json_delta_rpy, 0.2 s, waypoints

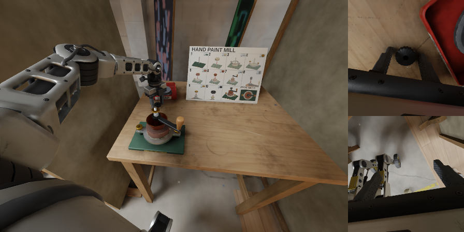R 269 -380 155, 0 0 -100, 0 -100 0, 110. L 566 349 15, 0 0 -100, 94 -34 0, 54. Base. Head 25 42. Camera 116 35 413, 67 31 -67, 42 -91 0

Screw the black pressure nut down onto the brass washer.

{"left": {"grip": 0.23}, "head": {"pan": -0.1, "tilt": 0.0}}
